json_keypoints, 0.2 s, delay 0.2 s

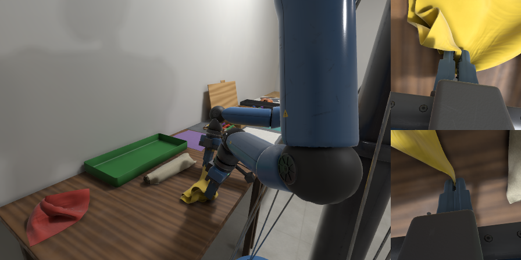R 373 -77 33, 0 34 -94, 100 0 0, 3. L 262 89 29, 31 0 -95, 0 -100 0, 9. Base. Camera -2 626 456, 50 -80 -32, -84 -54 4
{"right": {"points": [373.2, -118.3, 145.3, 362.1, -77.3, 32.5, 384.6, -77.2, 32.5]}, "left": {"points": [225.3, 88.6, 143.1, 262.4, 74.4, 28.9, 262.2, 103.0, 28.9]}, "base": [0.0, 0.0, 0.000]}

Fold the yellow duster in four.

{"right": {"points": [373.9, -118.4, 146.2, 363.3, -77.3, 33.4, 385.5, -77.4, 33.5]}, "left": {"points": [224.1, 89.4, 143.5, 260.8, 68.0, 29.1, 260.9, 111.6, 29.4]}, "base": [-0.1, 0.1, 0.000]}
